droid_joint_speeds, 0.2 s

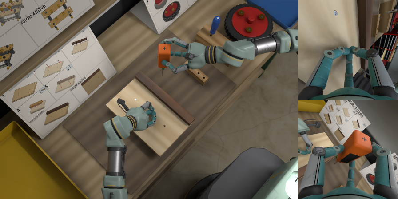R joints 109 48 -97 109 -131 41 -54, 640 -114 278, 76 53 -38, 59 -81 3, 58, tips 0 -19 143, 34 31 148, -31 33 148. L joints 78 29 -73 79 -94 78 -48, 582 19 77, 1 -70 -71, 35 -66 66, 0, tips 0 12 145, 4 -1 143, -9 -2 146. Torso joints 264. Base. Camera 270 342 1345, 26 -26 -93, -71 -70 0

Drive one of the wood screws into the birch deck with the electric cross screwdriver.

[0.13, 0.53, -0.15, -0.02, 0.89, -0.27, -0.91, 0.70, 0.000, 0.000, 0.000, 0.000, 0.000, 0.000, 0.000, 0.000, 0.000, 0.00, 0.00, 0.00, 0.00, 0.00, 0.00, 0.00, 1.00, 0.000, 0.000, 0.000, 0.000, 0.000, 0.000, 0.000, 0.000, 0.000, 0.000, 0.000, 0.000, 0.00]
